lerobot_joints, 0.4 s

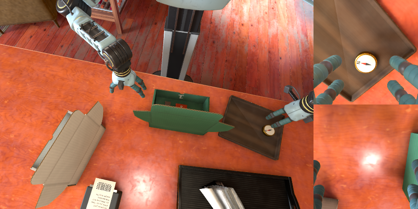R joints 46 48 -54 111 63 -99 -38, 435 -199 124, 1 0 -100, 0 100 0, 112, tips 19 -66 131, 19 66 131, -19 66 131, -19 -66 131. L joints 63 74 -75 91 82 -79 -44, 460 430 112, 0 0 -100, -48 88 0, 59, tips 19 38 131, 19 -38 131, -19 -38 131, -19 38 131. Torso joints 849. Base. Camera 743 -41 744, -39 -4 -92, -15 99 2
{"right_j1.pos": 45.5, "right_j2.pos": 47.6, "right_j3.pos": -54.4, "right_j4.pos": 111.2, "right_j5.pos": 63.1, "right_j6.pos": -99.1, "right_j7.pos": -37.7, "right_grip.pos": 100, "right_thumb_x.pos": 18.6, "right_thumb_y.pos": -65.7, "right_thumb_z.pos": 131.4, "right_index_x.pos": 18.6, "right_index_y.pos": 66.0, "right_index_z.pos": 131.1, "right_middle_x.pos": -18.6, "right_middle_y.pos": 66.1, "right_middle_z.pos": 131.2, "right_ring_x.pos": -18.6, "right_ring_y.pos": -66.0, "right_ring_z.pos": 131.1, "left_j1.pos": 62.6, "left_j2.pos": 73.8, "left_j3.pos": -74.9, "left_j4.pos": 91.4, "left_j5.pos": 82.2, "left_j6.pos": -78.7, "left_j7.pos": -43.7, "left_grip.pos": 53, "left_thumb_x.pos": 18.6, "left_thumb_y.pos": 37.6, "left_thumb_z.pos": 130.7, "left_index_x.pos": 18.6, "left_index_y.pos": -38.0, "left_index_z.pos": 131.1, "left_middle_x.pos": -18.6, "left_middle_y.pos": -37.9, "left_middle_z.pos": 131.3, "left_ring_x.pos": -18.6, "left_ring_y.pos": 38.0, "left_ring_z.pos": 130.9, "t1.pos": 849.1, "forward.pos": 0.0, "left.pos": 0.0, "turn_left.pos": 0.0}

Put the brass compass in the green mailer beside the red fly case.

{"right_j1.pos": 45.6, "right_j2.pos": 47.5, "right_j3.pos": -54.4, "right_j4.pos": 111.0, "right_j5.pos": 63.1, "right_j6.pos": -99.1, "right_j7.pos": -37.8, "right_grip.pos": 100, "right_thumb_x.pos": 18.6, "right_thumb_y.pos": -66.0, "right_thumb_z.pos": 131.4, "right_index_x.pos": 18.6, "right_index_y.pos": 66.2, "right_index_z.pos": 131.2, "right_middle_x.pos": -18.6, "right_middle_y.pos": 66.3, "right_middle_z.pos": 131.3, "right_ring_x.pos": -18.6, "right_ring_y.pos": -66.2, "right_ring_z.pos": 131.2, "left_j1.pos": 60.0, "left_j2.pos": 67.7, "left_j3.pos": -76.0, "left_j4.pos": 81.4, "left_j5.pos": 81.0, "left_j6.pos": -74.5, "left_j7.pos": -47.5, "left_grip.pos": 54, "left_thumb_x.pos": 18.6, "left_thumb_y.pos": 38.4, "left_thumb_z.pos": 130.7, "left_index_x.pos": 18.6, "left_index_y.pos": -38.6, "left_index_z.pos": 131.1, "left_middle_x.pos": -18.6, "left_middle_y.pos": -38.6, "left_middle_z.pos": 131.1, "left_ring_x.pos": -18.6, "left_ring_y.pos": 38.3, "left_ring_z.pos": 130.9, "t1.pos": 849.1, "forward.pos": -0.1, "left.pos": -0.1, "turn_left.pos": 0.0}
